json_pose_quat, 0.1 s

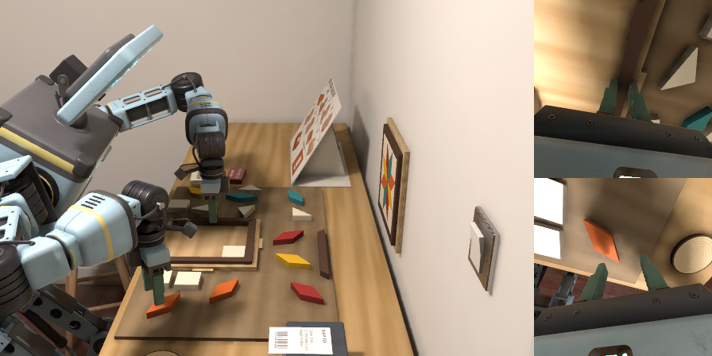R 369 -343 899, 1 0 -100, 47 -88 0, 52. L 462 82 861, 0 0 -100, 4 100 0, 18. Base. Camera 594 -1408 1600, 1 92 -39, 100 -1 -1
{"right": {"position": [0.369, -0.343, 0.899], "rotation": [0.000, -0.970, -0.245, -0.003], "gripper": 0.052}, "left": {"position": [0.462, 0.082, 0.861], "rotation": [0.002, -0.022, -1.000, 0.000], "gripper": 0.018}, "base": [0.000, 0.000, 0.000]}

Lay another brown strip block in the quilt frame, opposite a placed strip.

{"left": {"gripper": 0.028}}
